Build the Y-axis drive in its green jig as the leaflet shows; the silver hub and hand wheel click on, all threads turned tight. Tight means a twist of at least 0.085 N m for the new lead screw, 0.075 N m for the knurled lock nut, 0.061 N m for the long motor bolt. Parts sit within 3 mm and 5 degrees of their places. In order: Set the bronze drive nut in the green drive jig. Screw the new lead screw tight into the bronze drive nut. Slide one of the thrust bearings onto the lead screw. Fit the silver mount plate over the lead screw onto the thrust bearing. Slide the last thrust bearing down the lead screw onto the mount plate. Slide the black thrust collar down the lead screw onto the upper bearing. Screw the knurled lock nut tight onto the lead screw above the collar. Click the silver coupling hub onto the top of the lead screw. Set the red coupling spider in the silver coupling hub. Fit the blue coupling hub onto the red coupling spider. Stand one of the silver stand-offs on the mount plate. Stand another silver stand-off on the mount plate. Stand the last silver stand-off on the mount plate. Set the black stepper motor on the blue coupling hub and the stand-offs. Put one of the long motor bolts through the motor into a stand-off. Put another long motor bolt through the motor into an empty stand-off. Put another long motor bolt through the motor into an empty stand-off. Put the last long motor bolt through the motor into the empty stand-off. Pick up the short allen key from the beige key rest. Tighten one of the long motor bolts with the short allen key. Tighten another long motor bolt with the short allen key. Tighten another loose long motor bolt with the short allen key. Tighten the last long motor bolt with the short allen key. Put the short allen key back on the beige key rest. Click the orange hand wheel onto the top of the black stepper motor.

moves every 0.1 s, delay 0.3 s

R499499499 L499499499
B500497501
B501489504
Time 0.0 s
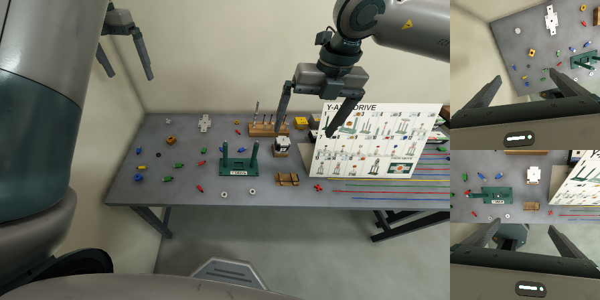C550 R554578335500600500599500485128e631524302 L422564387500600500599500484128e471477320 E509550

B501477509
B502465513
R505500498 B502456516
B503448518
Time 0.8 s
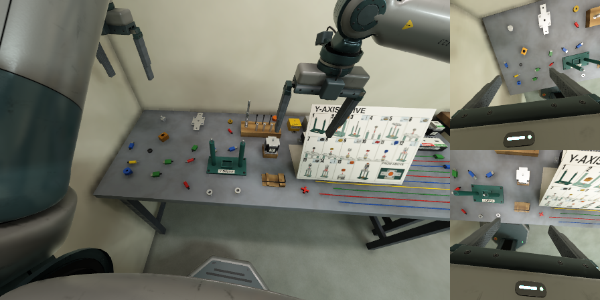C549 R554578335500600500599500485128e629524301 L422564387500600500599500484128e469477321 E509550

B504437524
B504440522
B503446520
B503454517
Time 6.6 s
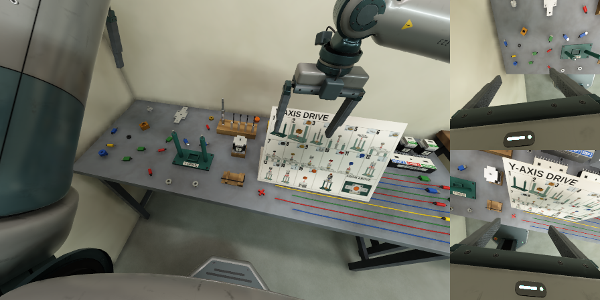C550 R554578335500600500599500485128e631524302 L399548386476597492596522484128e468480323 E509550

L452401476485495534500
L464388479482500535500
L478379483477506534500
L493374486473508532500
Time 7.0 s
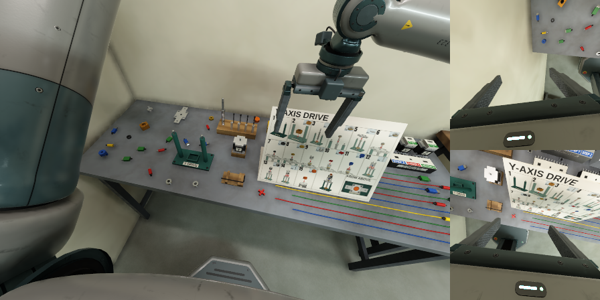C550 R554578335500600500599500485128e631524302 L380526381450584480587547484128e465485328 E509550

L508375486471507531500
L522379486470504530500
L535386486470500529500
L545396487471496527500
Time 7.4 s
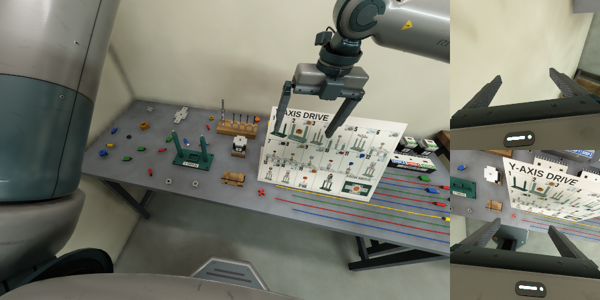C550 R554578335500600500599500485128e631524302 L371481375419547465558573463128e462487331 E509550

L553409489474493526500
L557422490476492524500
L558436491479491521500
L557447492482490519500
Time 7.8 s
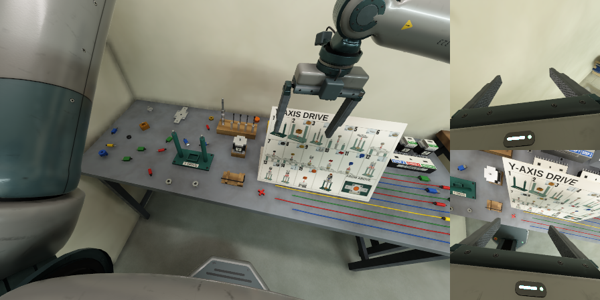C550 R554578335500600500599500485128e631524302 L381447371410510457536572440128e459488332 E509550

L552459493485490516500e487501503
L544470494488491513500e488501503
L534480495491493510500e492502502
L524487495494495507500e495502502
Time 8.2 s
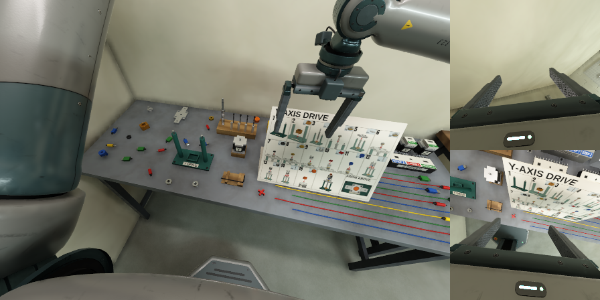C550 R554578335500600500599500485128e631524302 L403421369418472450525561425128e458488332 E509550

L513494495497497505500
L506497495
Le498502502
hold
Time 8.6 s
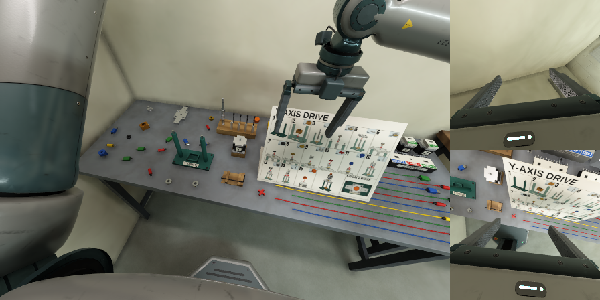C550 R554578335500600500599500485128e631524302 L415413368426458447524556421128e455488332 E509550

hold
hold
hold
L498501495500499500500
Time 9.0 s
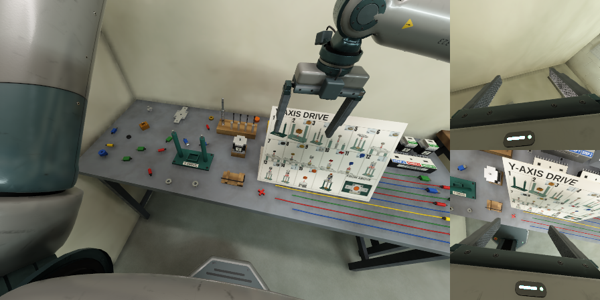C550 R554578335500600500599500485128e631524302 L416413368427456447524556421128e455488332 E509550

L498500494
L497498491500497500500
L496496487500495501500
L496494484499492502500
L495492481499490502500
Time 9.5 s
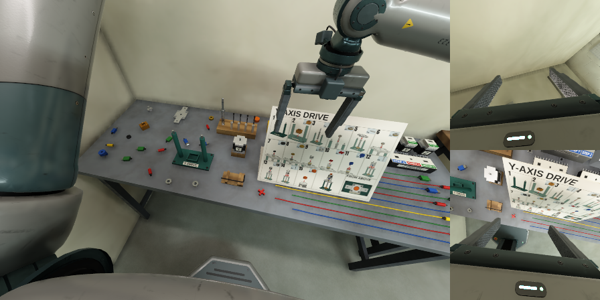C550 R554578335500600500599500485128e631524302 L416413368428456446524556421128e454488332 E509550

L495490478499488502500e493502502
L496489475499486503500e492501502
L497488472499484503500e490502502
L499487470499482503500
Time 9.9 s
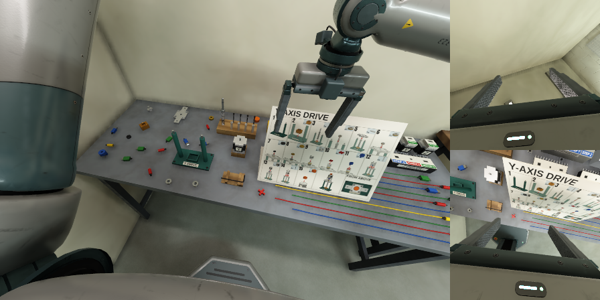C550 R554578335500600500599500485128e631524302 L416411365432455442529556422128e453487332 E509550

L501485467499480504500
L503485466499478504500
L507486465500476504500
L511486465500474504500
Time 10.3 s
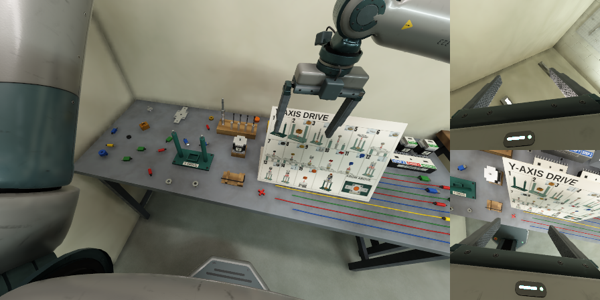C550 R554578335500600500599500485128e631524302 L415406356446452431542556428128e449487333 E509550

L514487465501473504500
L518488466502471504500e478502500
L523490469503470505500e473501499
L528492472503468505500e473502500
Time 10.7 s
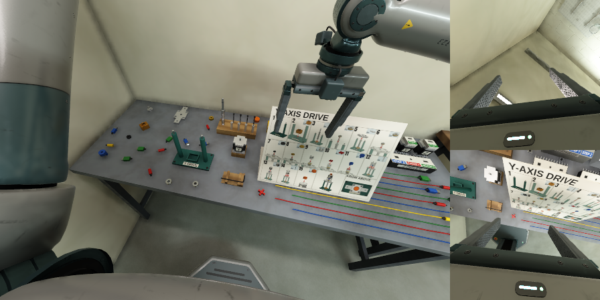C550 R554578335500600500599500485128e631524302 L417401346470449419557558442128e444487333 E509550

L531496476505467505500e474502498
L535499480506467506500e474501499
L539502485507466506500e474501499
L542507491509466507500e474502497
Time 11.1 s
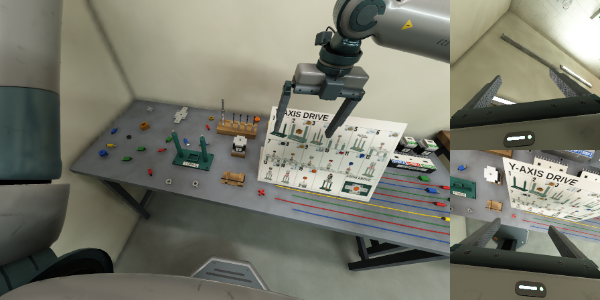C550 R554578335500600500599500485128e631524302 L423397336498451413569562463128e437487333 E509550

L544512498510465508500e473502497
L544517506511466509500e473502497
L543523513512466510500e473503498
L542528521513467512500e474504497
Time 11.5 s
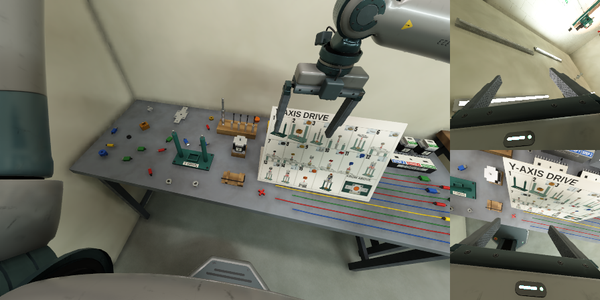C550 R554578335500600500599500485128e631524302 L437397330540460418572569502128e429488333 E509550

L540534528514468514500e474504495
L536540534515469515500e474505496
L531546539515471517500e474506495
L525552544515472518500e474507497
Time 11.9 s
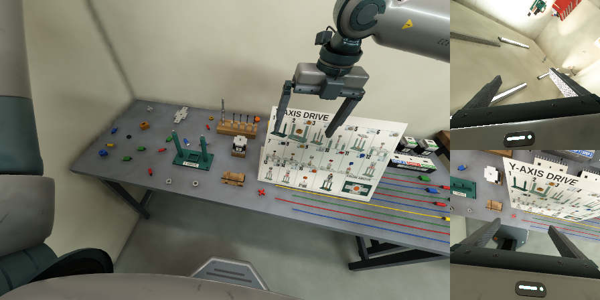C550 R554578335500600500599500485128e631524302 L451403333570474434559573534128e420489332 E509550

L518557549515474520500e475508496
L511562552515476521500e476509496
L504567553514478523500e476509495
L496571553513481524500e476510495
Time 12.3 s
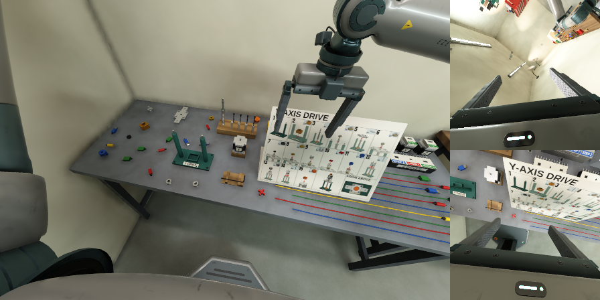C550 R554578335500600500599500485128e631524302 L464420348594502465523572566128e411492331 E509550

L489574552512483525500e476510495
L481576550511485526500e477510495
L475579547509487527500e478511494
L468579543507489527500e479511494
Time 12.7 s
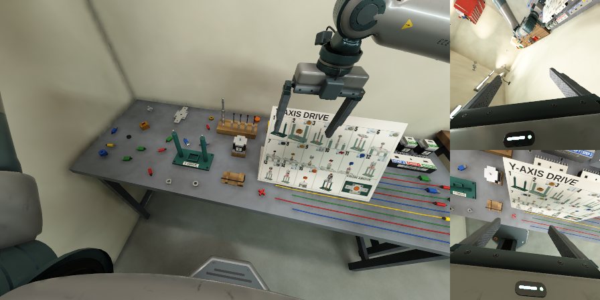C550 R554578335500600500599500485128e631524302 L466442367595531494486560579128e402495329 E509550

L463579539505491527500e480511494
L458579534504493527500e480512494
L455578529502495526500e481512494
L452576523501496525500e481513494
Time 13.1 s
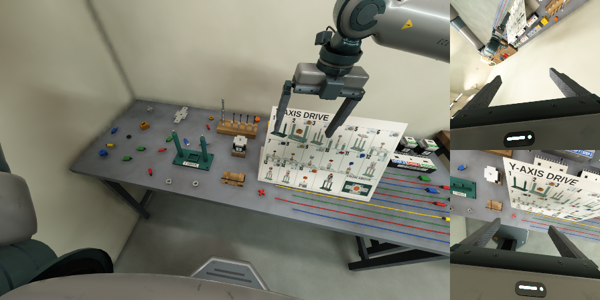C550 R554578335500600500599500485128e631524302 L459470384580558513457541580128e393499327 E509550

L451574518499498524500e482512493
L450571512498499523500e483512494
L450567508497500522500e484512494
L451564504496500520500e486512496
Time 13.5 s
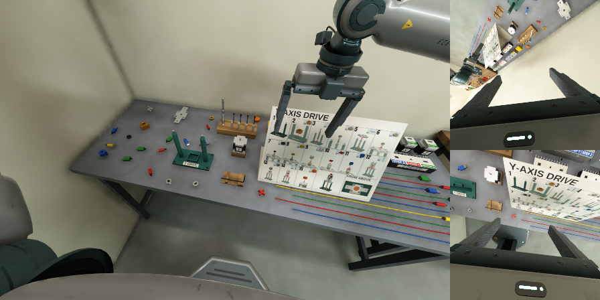C550 R554578335500600500599500485128e631524302 L444497396558579520441523578128e385504324 E509550

L452560500495501519500e487511495
L454555497494502517500e489509495
L457550494494502516500e489509494
L460546492494503514500e490509495
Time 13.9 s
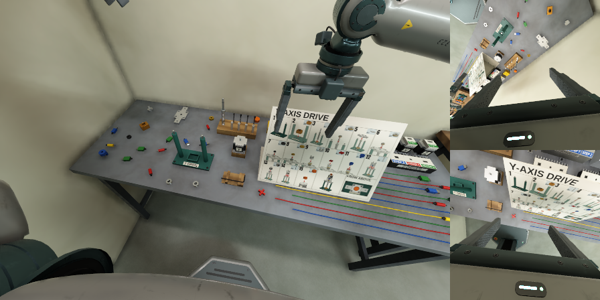C550 R554578335500600500599500485128e631524302 L426522400535592518437509577128e378508322 E509550

L463541490494503512500e491509496
L467536490494503511500e493508497
L471531490495502509500e494507498
L475527490495502508500e495506498
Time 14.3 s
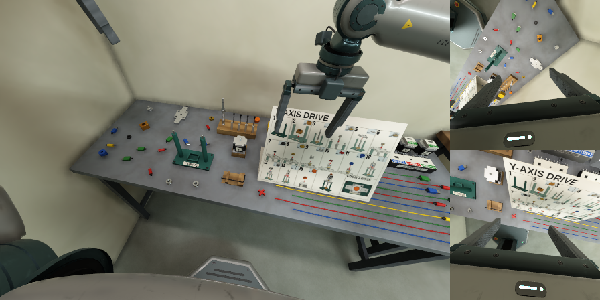C550 R554578335500600500599500485128e631524302 L411541399517598511438502578128e373512319 E509550

L479522491496502507500
L484517492496502505500
L489512493497501504500
L493507495
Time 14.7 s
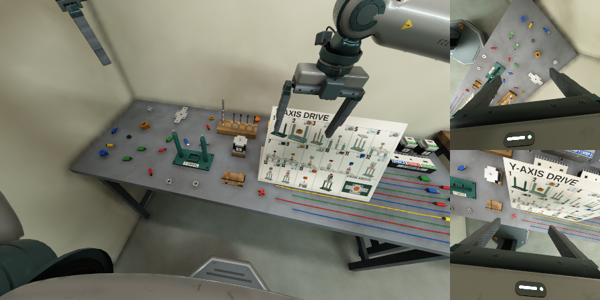C550 R554578335500600500599500485128e631524302 L401552396507600505440500580128e370515317 E509550

L497503497
L499500498500500501500
hold
hold
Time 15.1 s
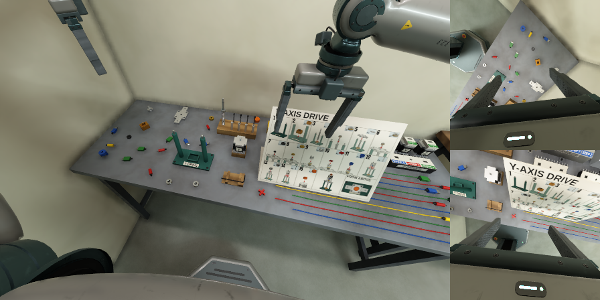C550 R554578335500600500599500485128e631524302 L395558394501600500441500581128e369516316 E509550

hold
hold
hold
L502497497
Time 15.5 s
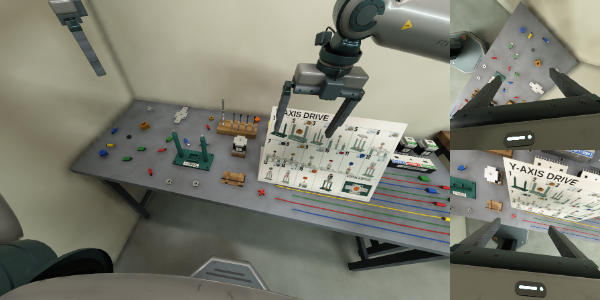C550 R554578335500600500599500485128e631524302 L394559394500600500441500581128e369516316 E509550

hold
hold
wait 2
R506494498
R513487497
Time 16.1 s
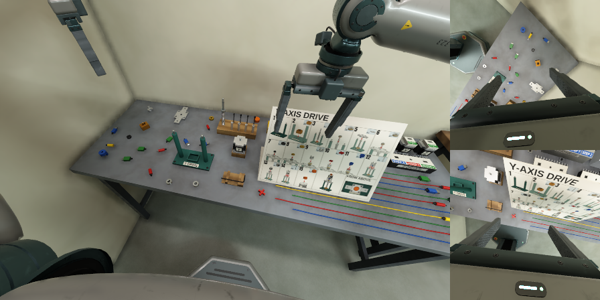C550 R554578335500600500599500485128e631524302 L394558393500600500441500581128e368516316 E509550

R523476495
R531469493 L502498498
R530470493
R523477494e511487483
R513486496e505487489
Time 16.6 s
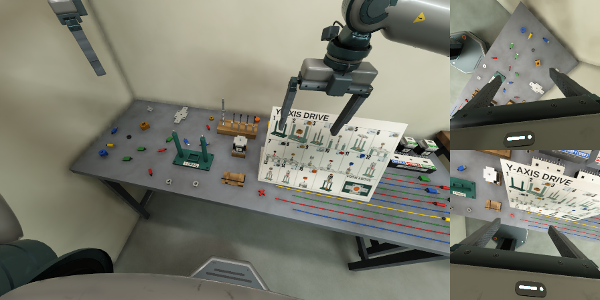C550 R556576335500600500599500485128e634523300 L394558393500600500441500581128e369516316 E509550

Re502491494
hold
hold
hold
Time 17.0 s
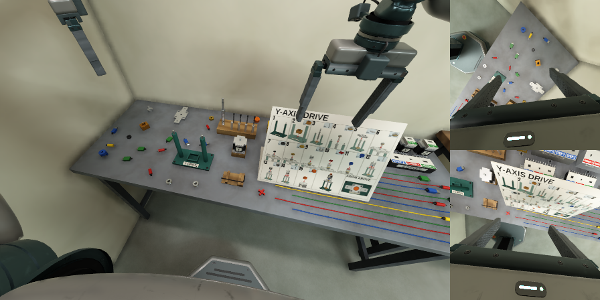C549 R566566333500600500599500485128e638519293 L394558393500600500441500581128e368516316 E509550

hold
hold
R501499498
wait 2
R501499498 B503500501
B511498504
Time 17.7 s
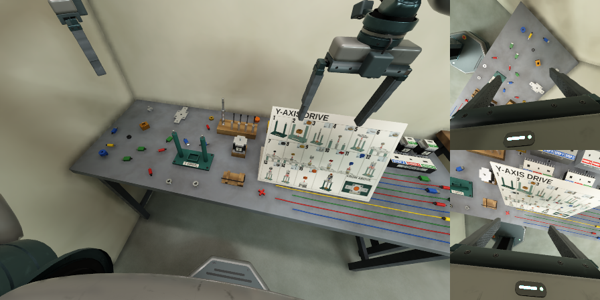C550 R566565333500600500599500485128e639518292 L394558393500600500441500581128e368516316 E509550

B523497508
B535496512
B543495515
B546494516
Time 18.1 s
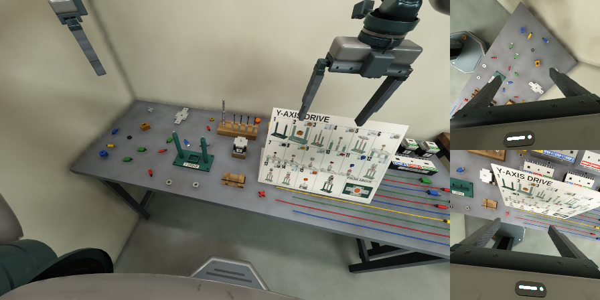C549 R566565333500600500599500485128e639518292 L395558394500600500441500581128e369516317 E509550

B546495516
B543495515
B535496513
B525497510
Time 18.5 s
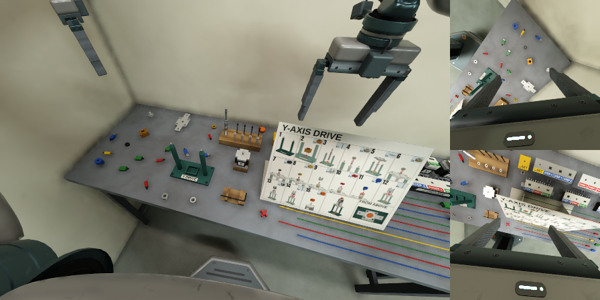C550 R566566333500600499599500485128e638518288 L395559394500600499441500581128e369516314 E509550

B514498505
hold
hold
hold
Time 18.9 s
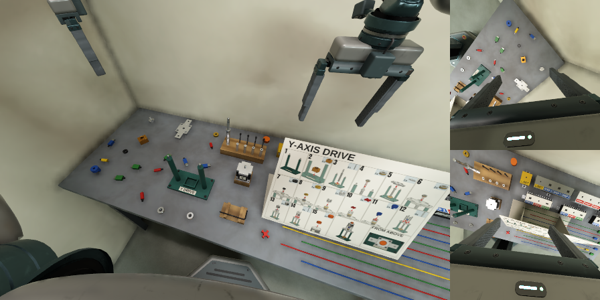C550 R566566332500600500599500485128e638517291 L394558393500600500441500581128e368516315 E509550

hold
hold
R501501501
hold
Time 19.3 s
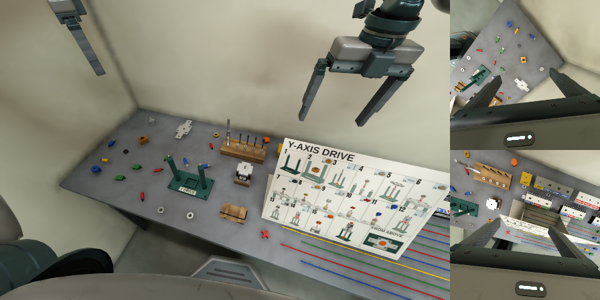C549 R566565332500600500599500485128e639518293 L394557393500600500441500581128e368516317 E509550

hold
hold
hold
hold
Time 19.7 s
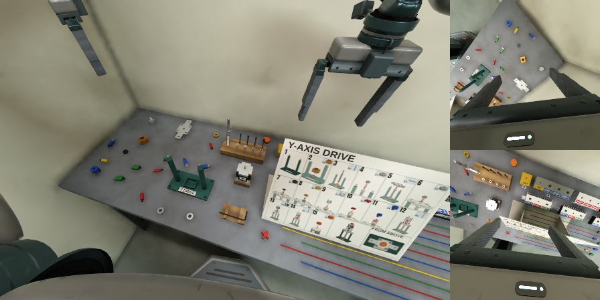C550 R566566332500600500599500485128e639518292 L394558393500600500441500581128e368516316 E509550

L502506499500500500460
L502515498500500500460
L503531498500500500460
L505546498500500500460
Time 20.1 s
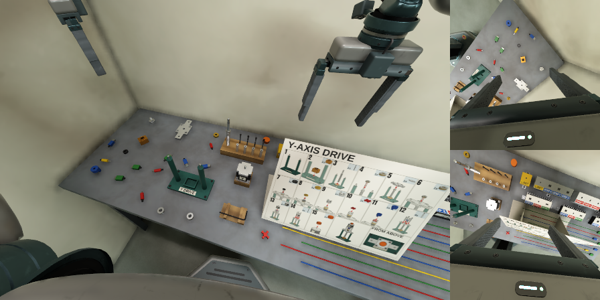C550 R566565333500600500599500485128e639518292 L394558393500600500441500581128e368516316 E509550

L506559499
L507567499
L507570498e493527500
L507571498e495526501
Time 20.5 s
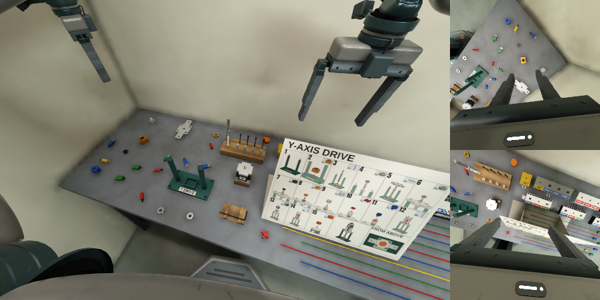C549 R566565332500600500599500485128e639518292 L395567393500600500441500581056e366521316 E509550

L507570498e497526502
L508570498e500527505
L508571498e502527506
L507570499
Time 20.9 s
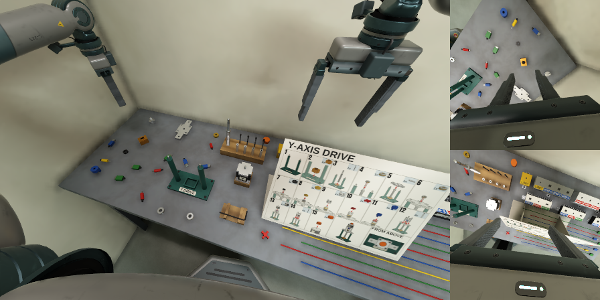C550 R566566332500600500599500485128e639518292 L397592393500600499441500581055e363530315 E509550

L506567499
L506560499
L504547499
L502532498
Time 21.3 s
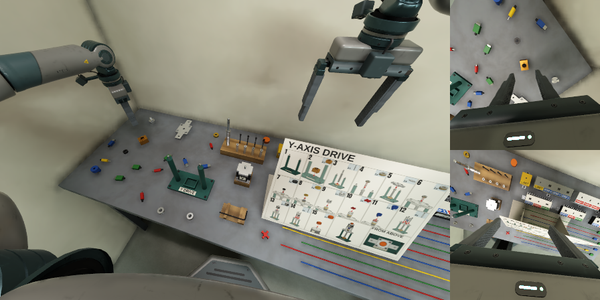C550 R566565332500600500599500485128e639518292 L400619393500600499441500581055e363539317 E509550

L501516498
hold
L500500499
hold
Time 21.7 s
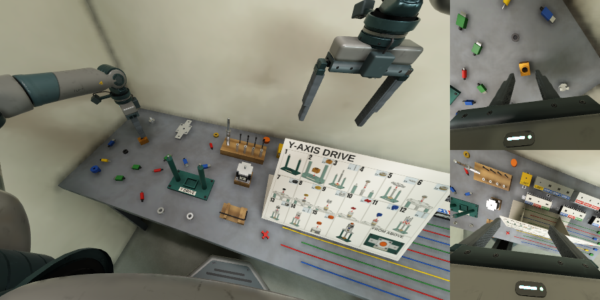C550 R566565332500600500599500485128e639518292 L401635393500600499442500581055e365547319 E509550

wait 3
L500498499
hold
hold
L500504500
L500510500
L500517499
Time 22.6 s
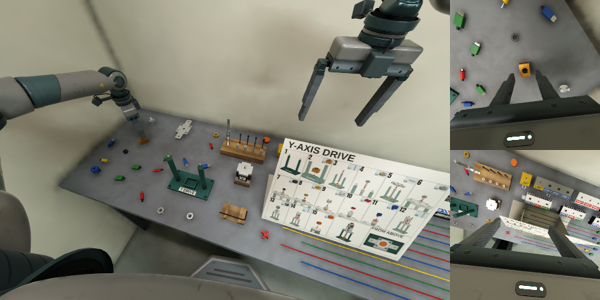C550 R566565332500600500599500485128e639518292 L401636393500600500442500581055e365547319 E509550

L500521499
L500520498
L500516499
L501510499
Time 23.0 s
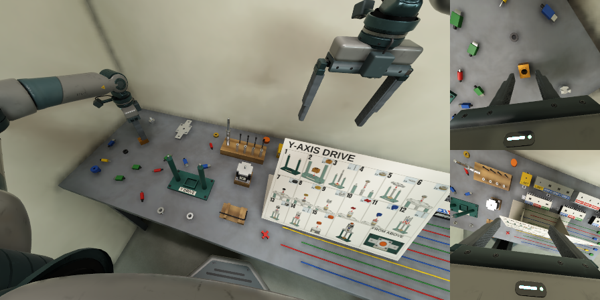C550 R566565332500600500599500485128e639518292 L401639393500600500441500581055e365549319 E509550

L501504499
hold
hold
L500498499500500500460
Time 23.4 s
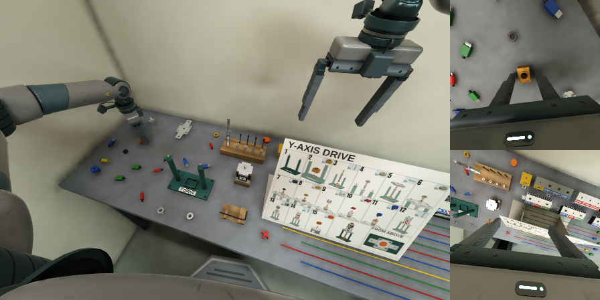C550 R566565332500600500599500485128e639518292 L401646393500600500442500581055e366552320 E509550

L500498499500500500460
L501499499500499500460
L501499499501500500490
L501499499501500500490
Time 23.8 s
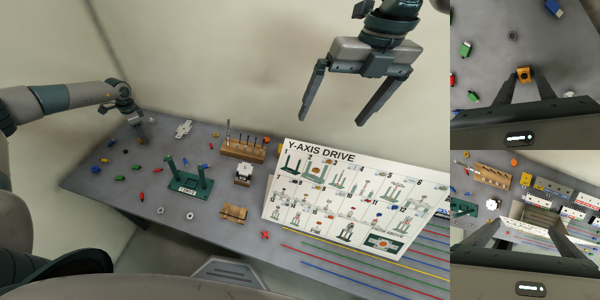C550 R566565332500600500599500485128e639518292 L401646393500600500442500581034e366552320 E509550

L501499499500500500490
hold
hold
hold
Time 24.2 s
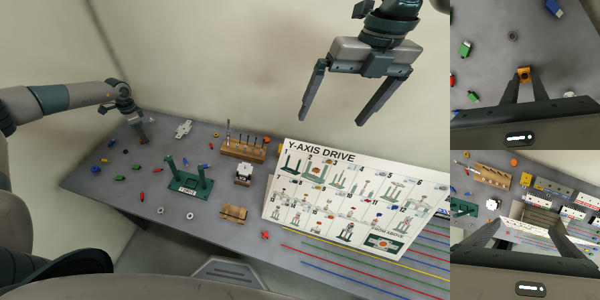C550 R566565332500600500599500485128e639518292 L401646393500600500441500581029e366552320 E509550

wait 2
L500490499e501493501
L501478499
L501457499501503500500
L502439497500506500500
L503426497500509500500
